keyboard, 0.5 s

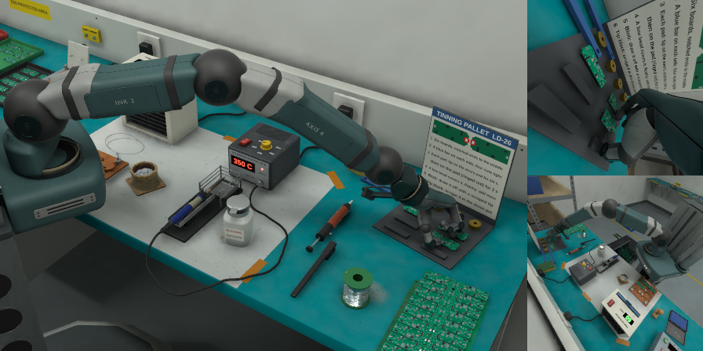R 378 905 990, 30 85 -44, 83 0 56, 15, tips 18 26 107, 17 68 107, 6 44 74. Base. Camera 917, 0 60 80, 100 0 0

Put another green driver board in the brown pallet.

> f1 x7 thumb 0 6 -1 index 1 -5 0
